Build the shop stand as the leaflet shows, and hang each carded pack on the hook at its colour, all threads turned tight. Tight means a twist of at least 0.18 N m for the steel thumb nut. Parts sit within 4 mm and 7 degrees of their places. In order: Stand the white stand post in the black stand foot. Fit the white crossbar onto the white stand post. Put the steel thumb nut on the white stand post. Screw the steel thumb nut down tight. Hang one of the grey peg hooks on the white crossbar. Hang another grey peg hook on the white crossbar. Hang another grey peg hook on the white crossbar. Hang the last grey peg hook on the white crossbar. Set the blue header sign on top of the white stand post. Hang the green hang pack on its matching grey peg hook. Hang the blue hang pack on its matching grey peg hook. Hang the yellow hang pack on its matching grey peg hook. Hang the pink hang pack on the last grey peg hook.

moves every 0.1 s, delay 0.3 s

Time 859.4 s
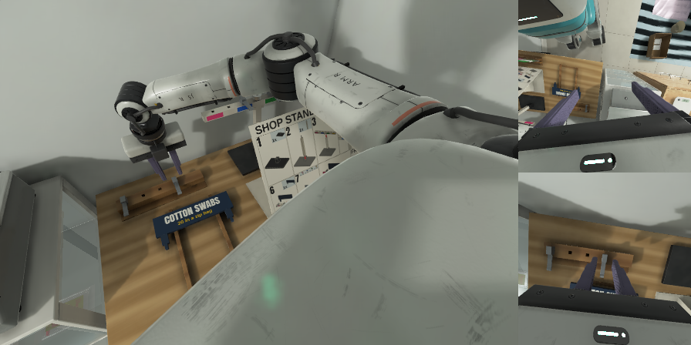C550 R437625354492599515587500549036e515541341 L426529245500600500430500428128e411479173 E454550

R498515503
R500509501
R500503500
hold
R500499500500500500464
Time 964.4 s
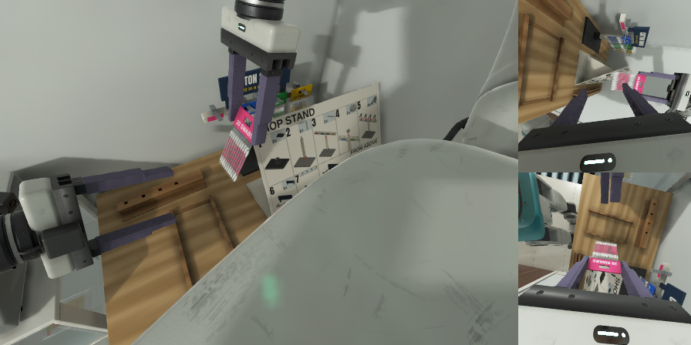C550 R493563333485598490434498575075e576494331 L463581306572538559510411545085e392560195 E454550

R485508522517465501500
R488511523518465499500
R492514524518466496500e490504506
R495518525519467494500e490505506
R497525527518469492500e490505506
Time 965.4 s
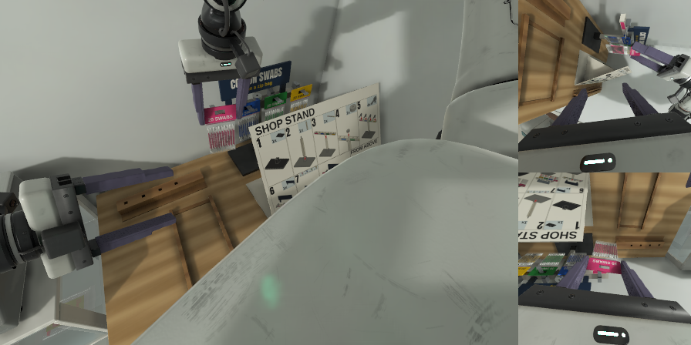C550 R479578359483595527411497455075e563497338 L463581306572537559510411545085e392560195 E454550

hold
R500502501500500500500
hold
hold
hold
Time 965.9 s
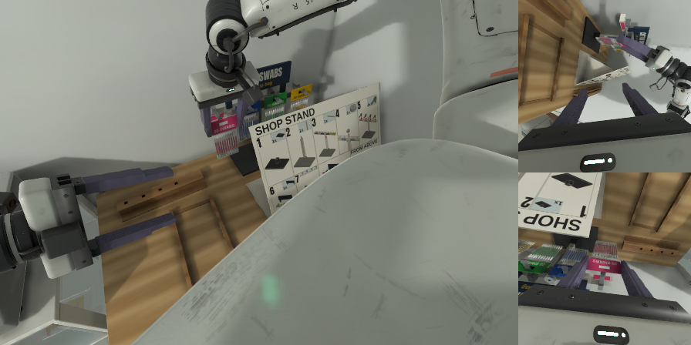C550 R479589364483594530413500451075e561500339 L463580306572537559510411545085e392560195 E454550

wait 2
R499500502501500500500
R497500505
R496500507501500501500
R495500509
R495501510
R494500511
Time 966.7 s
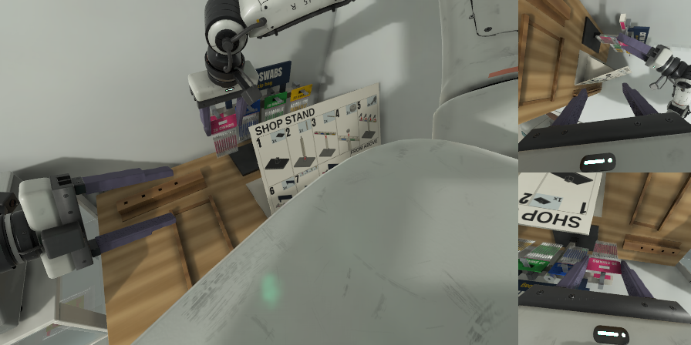C550 R478589366483594531413500451075e560500339 L463581306572537559510411545085e392560195 E454550

R493500512
R494501511
R495502509
R496502507
R498502504
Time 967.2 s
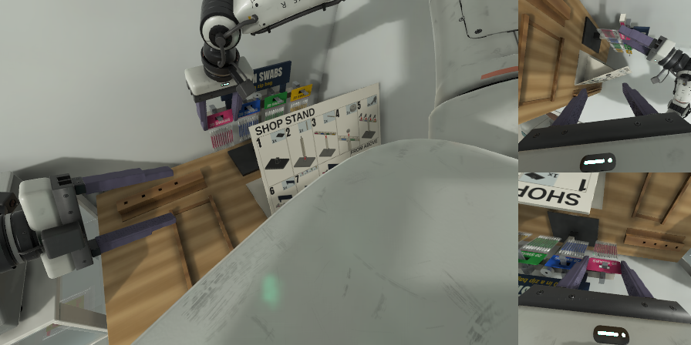C550 R475589372483594531413500451075e556500340 L463580306572537559510411545085e392560195 E454550

R500501501501500500500
R500500500
hold
R500500500500501500506
hold
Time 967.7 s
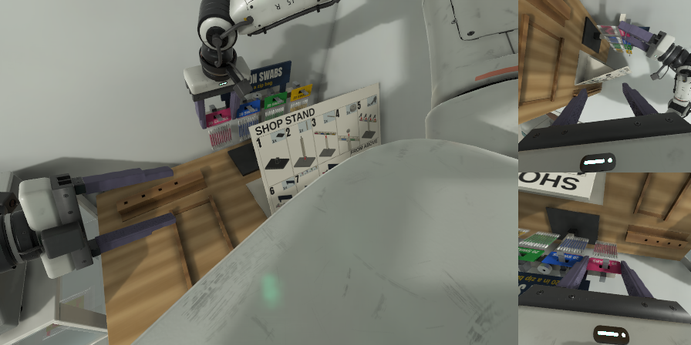C550 R474590374482593532413500451075e555501341 L463580306572537559510411545085e392560195 E454550

hold
hold
hold
hold
R500499499
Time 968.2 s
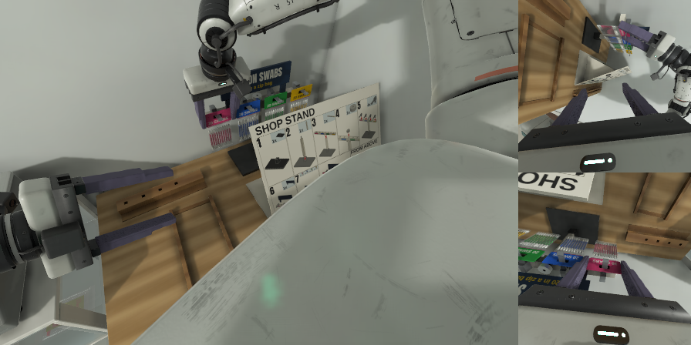C550 R474590374483593532412500452081e555501341 L463580306572537559510411545085e392560195 E454550

R501494498
R502488496
R504480493e510496497
R506474491500500500514
R513475490499500500500
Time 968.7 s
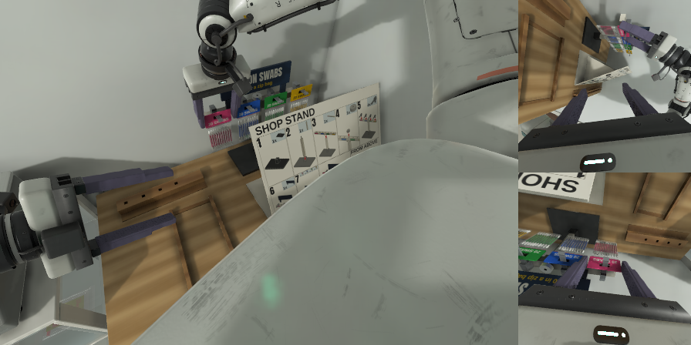C550 R474587373483593532412500452081e556500340 L463580306572537559510411545085e392560195 E454550

R521479489498500500500
R533484489
R542487488499500500500
R541490489500500500500
R534492491501500499500
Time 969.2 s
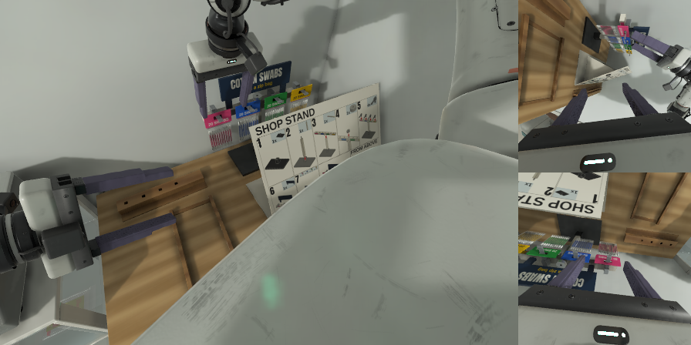C550 R484575368482594530412499452095e569499337 L463581306572537559510411545085e392560195 E454550

R523494493e522517496
R513496496
R506498498500500499500
hold
hold
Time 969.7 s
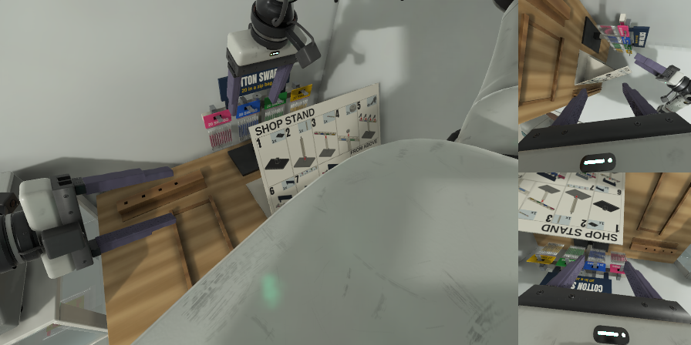C550 R499571363482593531413499452095e586508333 L463581306572537559510411545085e392560195 E454550

hold
hold
hold
hold
hold
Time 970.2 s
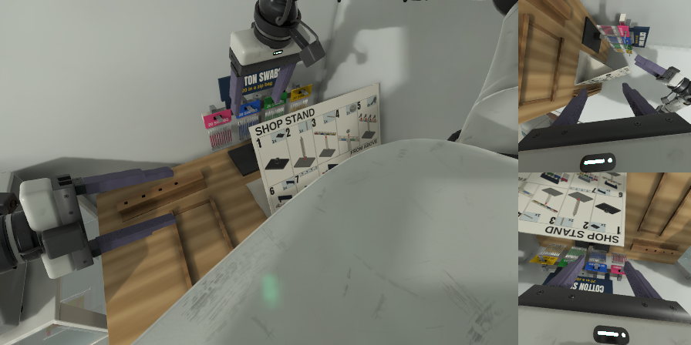C550 R500571363483593531413500451095e586508333 L463581306572537559510411545085e392560195 E454550

hold
hold
hold
hold
hold
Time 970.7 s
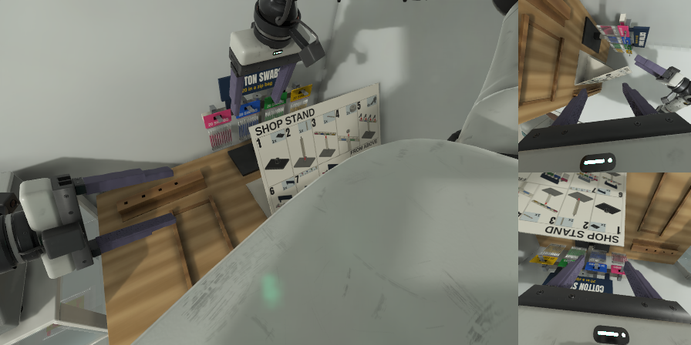C550 R500571363483593531413500451095e586508333 L463581306572537559510411545085e392560195 E454550

done
